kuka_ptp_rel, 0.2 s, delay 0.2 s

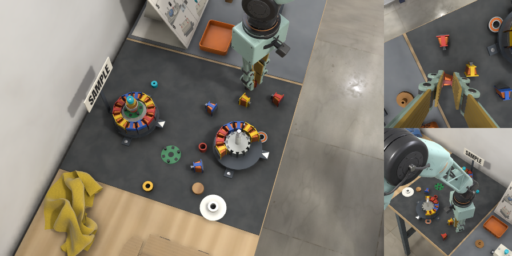R joints 4 49 97 0 33 -153, 846 -51 52, 0 0 -100, 51 86 0, 21. Torso joints 165. Camera 731 649 1131, 19 -41 -89, -94 -33 -5

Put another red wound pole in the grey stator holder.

PTP_REL {A1 -0.82, A2 -1.86, A3 0.61, A4 0.02, A5 1.17, A6 3.46}
GRIP(12.6)
